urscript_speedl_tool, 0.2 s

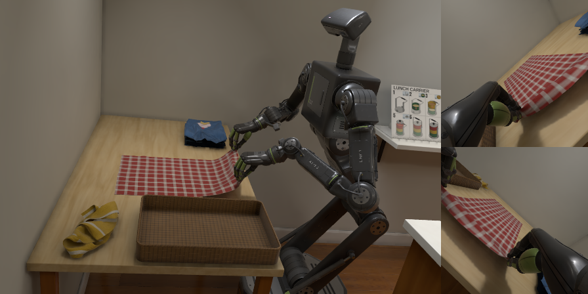R 149 642 1594, -32 94 -10, -89 -34 -31, 0, tips 15 38 126, 22 50 126, 2 49 126, -12 47 122, -27 49 110. L 160 642 1314, -35 94 2, 93 35 -8, 0, tips 14 -39 126, 21 -51 126, 3 -52 127, -13 -47 122, -27 -49 110. Base. Camera 722, 5 38 93, 99 -13 0

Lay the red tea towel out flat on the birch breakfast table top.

speedl(in_tool([0.008, -0.082, 0.073, 0.06, -0.01, 0.00]), a=5) # right
rq_move(255) # right
set_thumb([0.000, 0.000, 0.000]) # right
set_index([0.000, 0.000, 0.000]) # right
set_middle([0.000, 0.000, 0.000]) # right
set_ring([0.000, 0.000, 0.000]) # right
set_little([0.000, 0.000, 0.000]) # right
speedl(in_tool([0.008, 0.067, 0.056, -0.10, -0.01, 0.00]), a=5) # left
rq_move(255) # left
set_thumb([0.000, 0.000, 0.000]) # left
set_index([0.000, 0.000, 0.000]) # left
set_middle([0.000, 0.000, 0.000]) # left
set_ring([0.000, 0.000, 0.000]) # left
set_little([0.000, 0.000, 0.000]) # left
set_base([0.000, 0.000, 0.00])
